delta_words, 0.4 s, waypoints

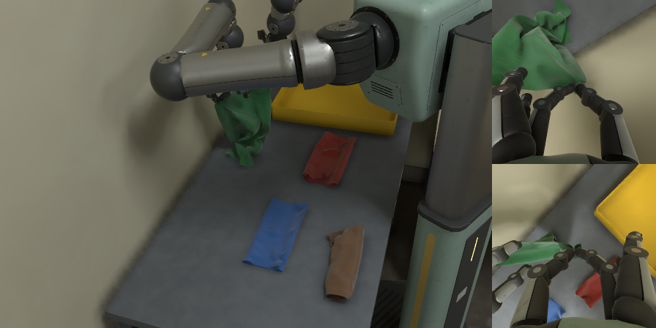R 8 765 1396, -19 93 32, 87 1 49, 0, tips 0 -8 145, 23 86 142, 0 9 147, -23 78 145. L -132 759 1314, -21 92 34, -86 0 -51, 0, tips 0 11 146, 23 -77 145, 0 -6 148, -23 -78 145. Base. Camera 998, -4 61 79, 100 7 0

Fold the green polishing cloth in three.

R left 25 up 32 away 2 tipaway 5 ccw 12 tipleft 3t500518491i500502499m500472485r500500500 L left 5 up 30 near 23 tipaway 4 ccw 11 tipleft 3t500479490i500500500m500529483r500500500 B500500499
